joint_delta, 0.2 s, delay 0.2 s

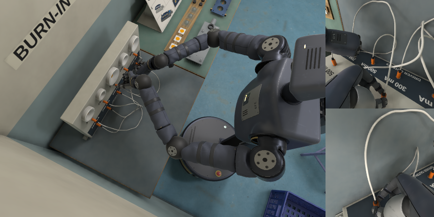R joints 46 33 -61 84 24 -62 -63, 660 -235 54, 69 -57 -45, 14 71 -69, 0, tips 15 36 125, 16 58 126, 6 45 66, -10 42 58, -21 40 53. L joints 57 2 -56 67 30 -64 -82, 700 -39 145, 85 21 -49, 16 77 61, 0, tips 15 -36 125, 17 -57 126, 7 -45 63, -10 -43 57, -22 -42 52. Torso joints 733. Base. Camera 429 367 1105, 2 -34 -94, -97 -24 6

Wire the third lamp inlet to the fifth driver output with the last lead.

R495508514494523534496499t502518494i503481493m500500498r499501498l500501498 L497503517486523529487501t502473488i505527487m500500500r500500500l500500500 B500500500
